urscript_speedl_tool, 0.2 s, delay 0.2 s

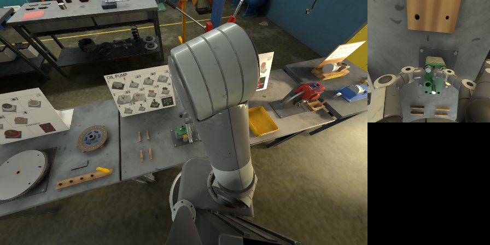R 38 705 393, 0 100 0, 29 0 -96, 15, tips 0 -20 158, 30 124 157, 0 18 160, -30 121 160. Base. Head 8 60. Camera 790, 0 87 50, 100 0 0

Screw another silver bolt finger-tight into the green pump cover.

speedl(in_tool([0.173, 0.058, -0.010, -0.01, 0.03, -1.08]), a=5)
rq_move(231)
set_thumb([0.000, 0.000, 0.000])
set_index([0.000, 0.000, 0.000])
set_middle([0.000, 0.000, 0.000])
set_ring([0.000, 0.000, 0.000])
set_base([0.000, 0.000, 0.00])
set_head([0.00, 0.00])
